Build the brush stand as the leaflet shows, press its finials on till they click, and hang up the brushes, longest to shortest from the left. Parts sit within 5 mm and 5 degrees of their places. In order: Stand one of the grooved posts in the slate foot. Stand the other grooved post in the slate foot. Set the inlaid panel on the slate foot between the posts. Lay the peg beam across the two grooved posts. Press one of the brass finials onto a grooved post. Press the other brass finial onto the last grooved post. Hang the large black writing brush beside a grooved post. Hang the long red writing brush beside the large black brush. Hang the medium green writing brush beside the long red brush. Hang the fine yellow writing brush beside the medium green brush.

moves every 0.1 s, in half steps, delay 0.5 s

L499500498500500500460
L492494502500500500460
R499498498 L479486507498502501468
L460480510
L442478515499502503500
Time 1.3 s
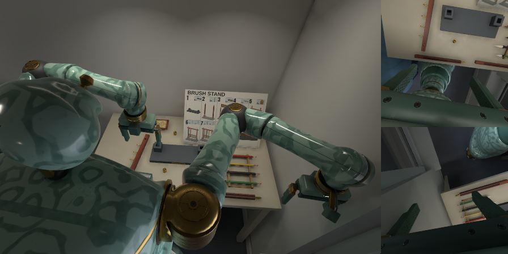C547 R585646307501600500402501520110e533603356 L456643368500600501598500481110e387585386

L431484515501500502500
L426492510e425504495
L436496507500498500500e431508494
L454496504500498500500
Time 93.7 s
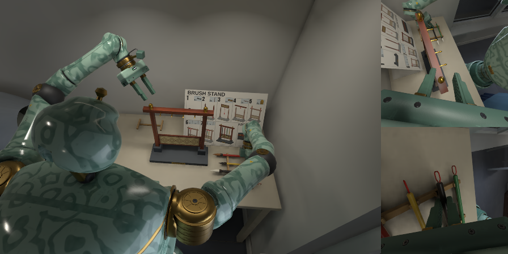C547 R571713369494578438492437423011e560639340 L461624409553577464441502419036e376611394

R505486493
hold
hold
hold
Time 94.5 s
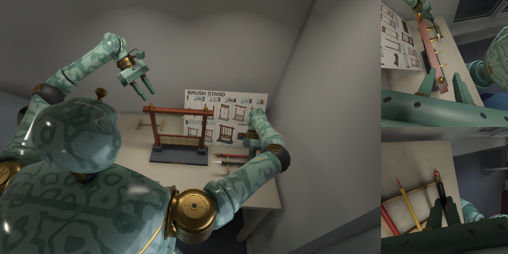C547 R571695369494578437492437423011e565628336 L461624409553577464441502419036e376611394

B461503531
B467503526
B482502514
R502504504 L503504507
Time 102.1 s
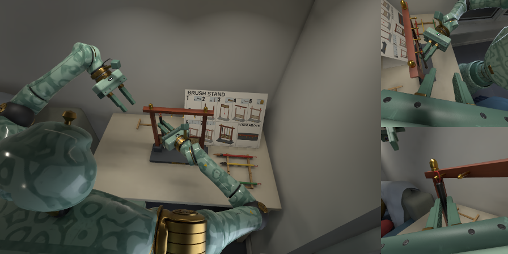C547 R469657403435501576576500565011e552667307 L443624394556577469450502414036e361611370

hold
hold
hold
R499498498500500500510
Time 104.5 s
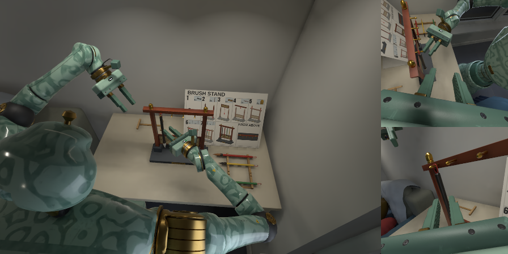C547 R476662396435506576576507565019e556667298 L443624394556577469450502414036e361611370

R547564461450508521500e524462470
R547560461453510522500e521460474
R547554463455512521500e520458476
R549548462457514520500e519456479
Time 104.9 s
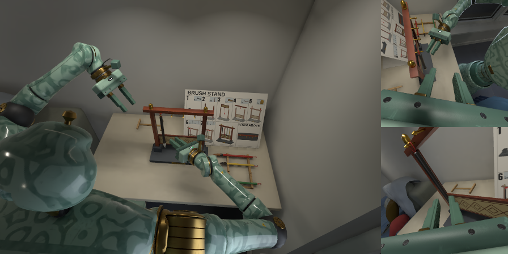C547 R482675391434520572574532559019e560662293 L443624394556577469450502414036e361611370

R548540465460516519500e516458482
R544532471466516517500e514462486
R537526476471514514500e511468489
R531520481479512511500e508474492
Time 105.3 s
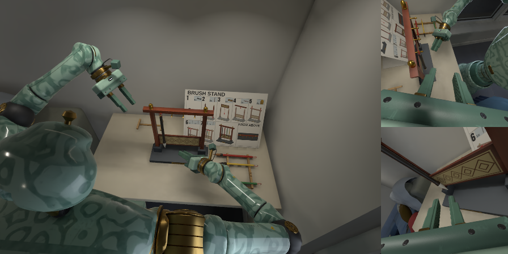C547 R493689383434534567569562537019e565654287 L443624394556577469450502414036e361611370

R524514485484510509500
R516508491489506505500
R507502495
hold
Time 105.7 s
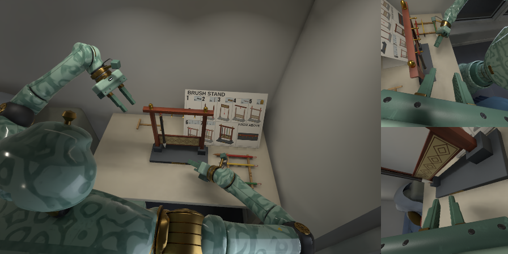C547 R503698376436543564562578509019e568645282 L443624394556577469450502414036e361611370

R499500498500500500500
hold
R500498500
R503498501500502500500
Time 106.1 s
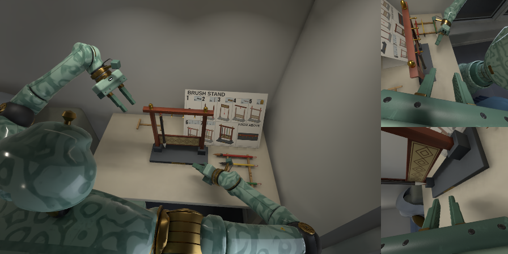C547 R507700373438547563558581497019e569641281 L443624394556577469450502414036e361611370

R506496504499504503500
R515494511499510503500
R529492518498516505500e503488503
R542490523495524509500e505480502
R555488529493530509500
R568488532493534509500
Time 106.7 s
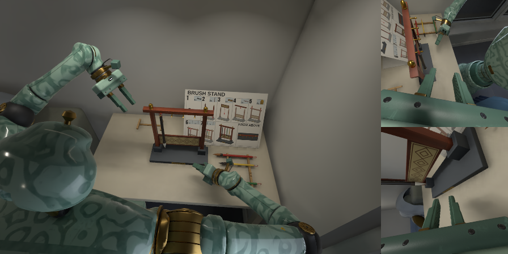C547 R508700373438547563558581497019e569641281 L443624394556577469450502414036e361611370

R580490531490540508500
R590494529487544510500
R600494525486548508500
R604500515484548509500
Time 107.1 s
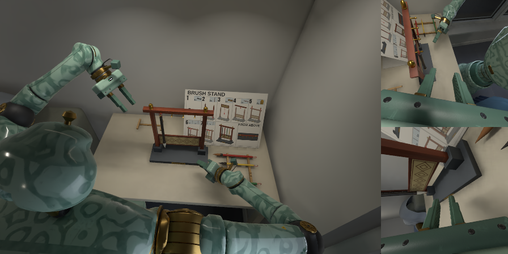C547 R513699377444546569554584488019e570638281 L443624394556577469450502414036e361611370

R604502504482548508500
R598504496480546509500
R590506488479542507500
R579508482480538509500
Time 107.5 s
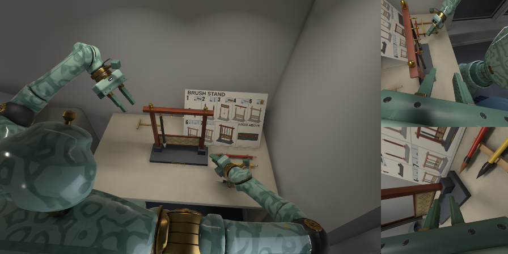C547 R530697384462548579541585468019e571634281 L444624394556577469450502414036e361611370

R568504480482534508500
R554504479483528507500
R540502481488520507500
R528502484492516506500
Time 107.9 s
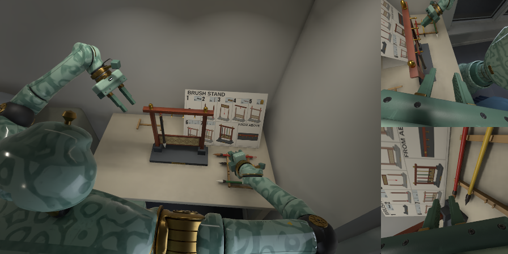C547 R553697386487557581520582446019e572627281 L443624394556577469450502414036e361611370

R516502491494510502500
hold
hold
hold
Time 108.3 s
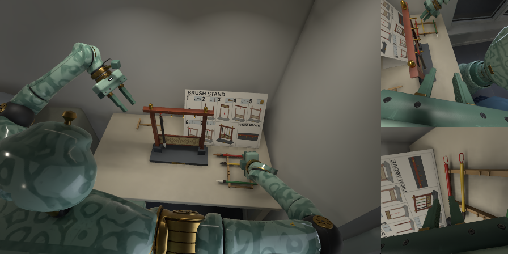C547 R568699382503567574500574433019e572624280 L443624394556577469450502414036e361611370

hold
hold
R498498501
hold
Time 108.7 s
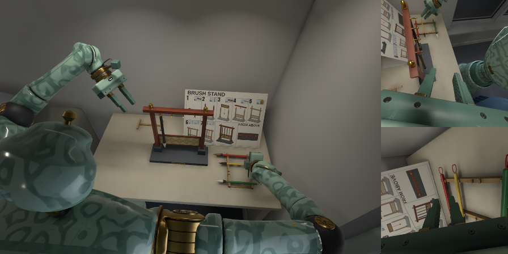C547 R572699380507571570493571430019e572623279 L443624394556577469450502414036e361611370

hold
R502514514500500500503
R505534533
R505546543
R506548545499502498500 L500500500
R506548545
R506548545
R504538535
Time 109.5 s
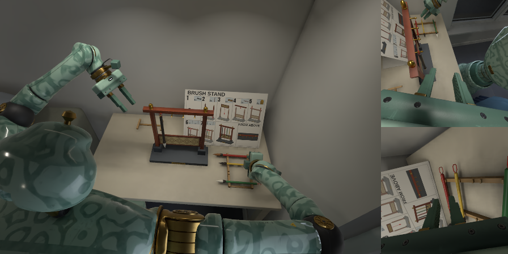C547 R572700381507571570493571430019e572625280 L443624393556577469450502414036e361611370

R503522523
R502508510
hold
hold
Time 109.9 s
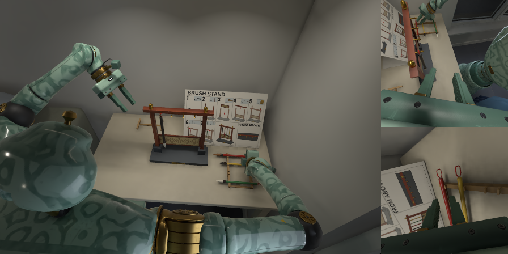C547 R573711391508571570493570429022e570638288 L443624394556577469450502414036e361611370

hold
hold
R500500500500500500478
hold
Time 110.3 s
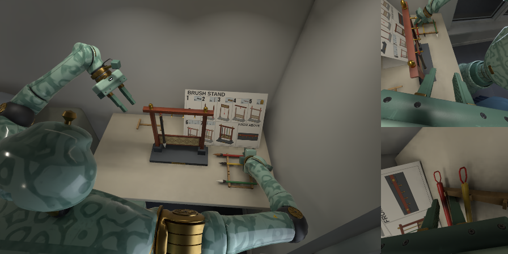C547 R574716396508571570493570429022e567645293 L443624394556577469450502414036e361611370

hold
hold
hold
hold
hold
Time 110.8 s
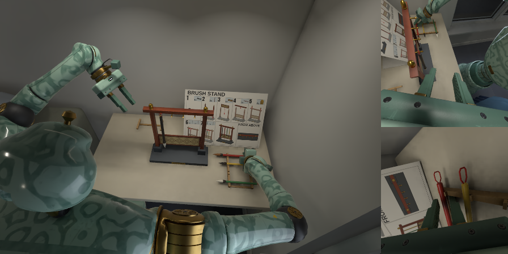C547 R574716396508571570493570429017e567645293 L443624394556577469450502414036e361611370

hold
R502500499
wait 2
R500482500
R499462498499500498500
R497448493499504487500
R496444484498508475500
R493442477498512468500
R488442472497512467500
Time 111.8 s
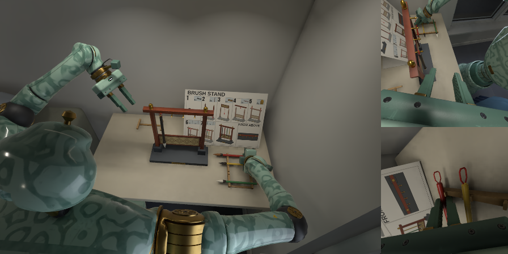C547 R574716396508571570493570429010e567645293 L443624394556577469450502414036e361611370

R486442467496512465500
R483442466493512464500
R480442467493512464500
R477444466493512464500
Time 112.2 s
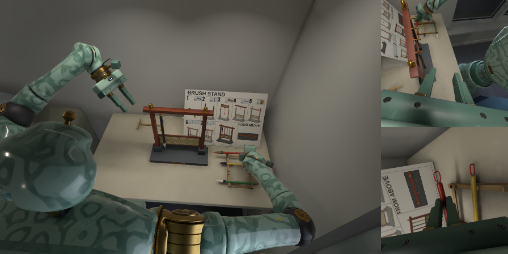C547 R573705394519570569499570429010e569640290 L443624394556577469450502414036e361611370

R476448469492510464500
R474450470489510463500
R469454474489510463500
R469456478489508463500
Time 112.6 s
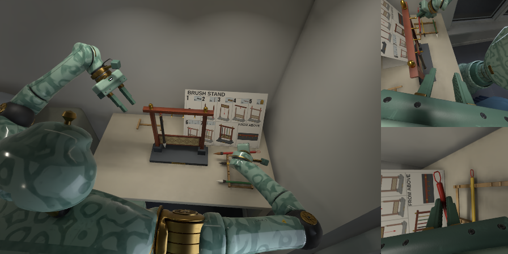C547 R570693387543564563511566426010e570636287 L444624394556577469450502414036e361611370

R466458482489508463500
R463462485489508463500
R459466489487506464500
R455468495485506465500
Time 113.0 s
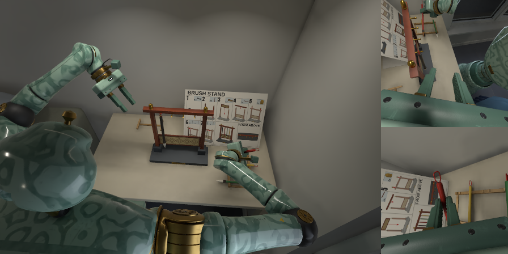C547 R564681380563553556522557421010e570639290 L444624394556577469450502414036e361611370

R449472502485504463500
R444478506485502463500e415608531
R437482509485502463500e402608526
R427486513483500464500e407582530
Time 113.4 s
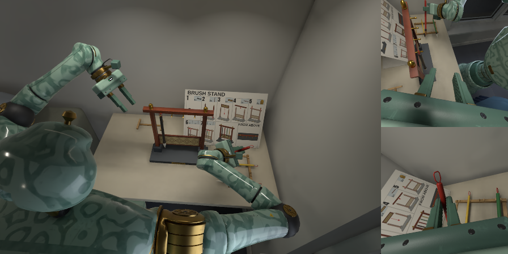C547 R557673377578539549531544416010e565649297 L444624394556577469450502414036e361611370

R413488521482496466500e417554539
R402492526482492468500e420538542
R395494524487490473500e426528540
R391492524489486479500e427522537
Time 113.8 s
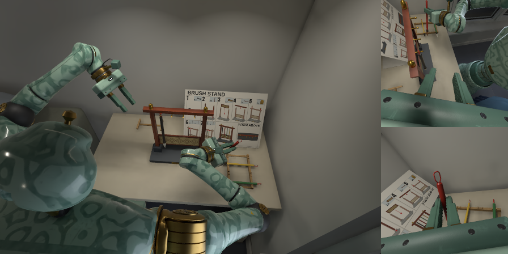C547 R546667378587522544538526411010e553667305 L444624394556577469450502414036e361611370

R391490520491484484500e428520530
R390486516495480489500e426516525
R391482513498478494500e429514521
R392478513502478499500e428510519
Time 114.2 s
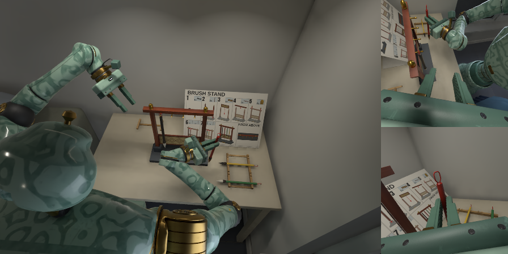C547 R527664382589506544544505410010e533681313 L444624394556577469450502414036e361611370

R404474519503478503500e437502520
R418474526504476505500e450494521
R449482532504482505500e474490522
R476490536503488503500
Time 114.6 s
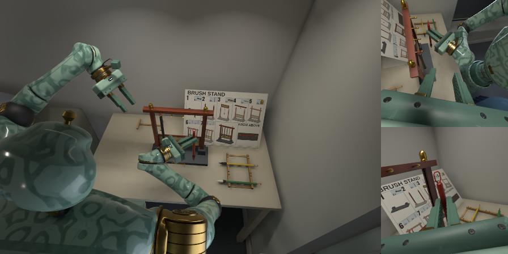C547 R503662386584499555555495416010e517686320 L443624394556577469450502414036e361611370

R494496526
hold
hold
hold
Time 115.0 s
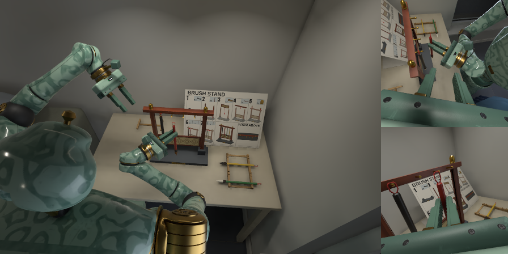C547 R484656391574499567567498426010e503687324 L443624394556577469450502414036e361611370

R502500504
R504500509501500502500
R504500514
R502500516
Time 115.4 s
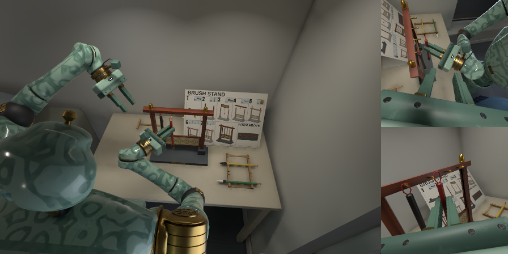C547 R482656395572499570570500428010e502685327 L443624394556577469450502414036e361611370

R501498519
R501498519
R501500517
R501502513
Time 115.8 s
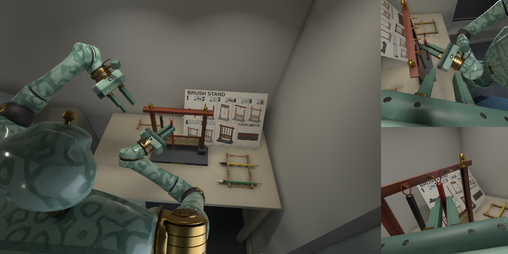C547 R483656397572499570570500428010e502684328 L443624394556577469450502414036e361611370

R501504508
R500504504
R501502502
R500502500
